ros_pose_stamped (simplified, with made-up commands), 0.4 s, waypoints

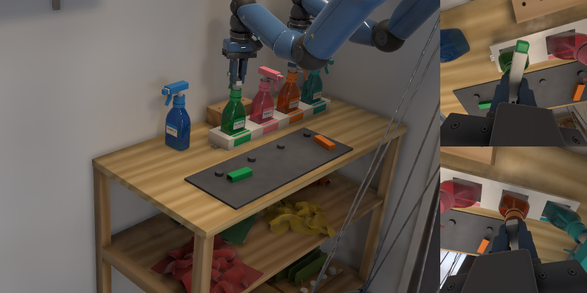R 585 -194 213, 1 0 -100, 40 -91 0, 17. L 589 85 212, 0 0 -100, -45 -90 0, 17. Base. Camera -515 1377 828, 59 -67 -45, -72 -69 7
right_pose: {position: {x: 0.5849, y: -0.1941, z: 0.2134}, orientation: {x: -0.978, y: -0.207, z: -0.004, w: 0.001}}
right_gripper: {position: 0.0174}
left_pose: {position: {x: 0.5892, y: 0.0848, z: 0.2124}, orientation: {x: 0.973, y: -0.229, z: 0.000, w: 0.000}}
left_gripper: {position: 0.0172}
base: {forward: 0.0000, left: 0.0000, turn_left: 0.000}

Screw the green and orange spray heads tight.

right_pose: {position: {x: 0.5839, y: -0.1942, z: 0.2139}, orientation: {x: -0.983, y: -0.181, z: 0.003, w: 0.002}}
right_gripper: {position: 0.0139}
left_pose: {position: {x: 0.5883, y: 0.0858, z: 0.2130}, orientation: {x: 0.762, y: -0.648, z: 0.001, w: 0.001}}
left_gripper: {position: 0.0139}
base: {forward: 0.0000, left: -0.0001, turn_left: 0.000}
